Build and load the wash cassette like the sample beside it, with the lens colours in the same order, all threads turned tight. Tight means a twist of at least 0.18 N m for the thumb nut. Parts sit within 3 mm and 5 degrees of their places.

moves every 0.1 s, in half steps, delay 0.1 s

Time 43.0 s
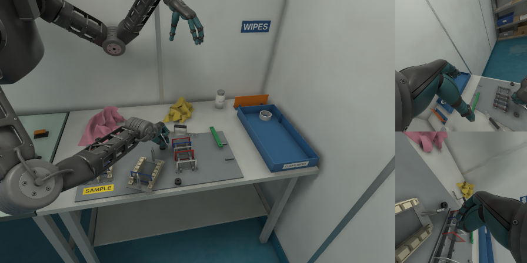C539 R475665429545589509488496599004t515537625i524557625m506556625r490540566e418599323 L491571476503599485414510549096t515512623i521394624m504394625r487393622e411590518

R549512561500484510500
R537516547500488508500
R520520528
R508518514500498502500
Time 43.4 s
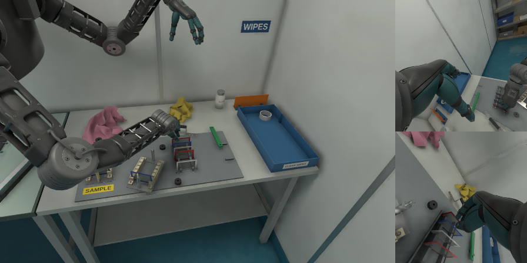C539 R485669442538592513477495597004t515537625i524557625m506556625r490540566e432597338 L491571476503599485414510549096t515512623i521394624m504394625r487393622e411590518

R502512502
hold
hold
hold
hold
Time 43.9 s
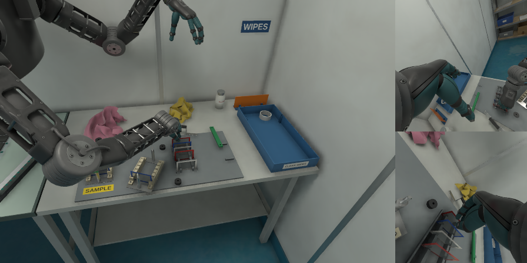C539 R485671443537592514477495597004t515537625i524557625m506556625r490540566e433598341 L491571476503599485414510549096t515512623i521394624m504394625r487393622e411590518

R502506494500500498500t500498500i500502500m500502500
R504514490t500497500i500503500m500503500
R502522490500502500500
R500524496i500501500
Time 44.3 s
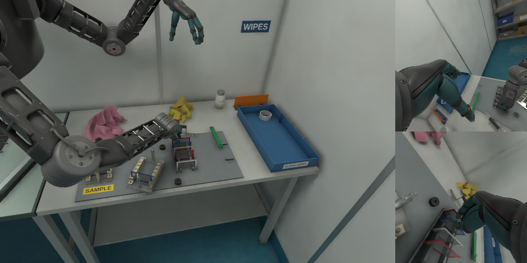C539 R486673441538592513477495597009t515535625i524559625m506559625r490540566e432598341 L491571476503599485414510549096t515512623i521394624m504394625r487393622e411590518

R500522500
R500516500
R500508500
hold
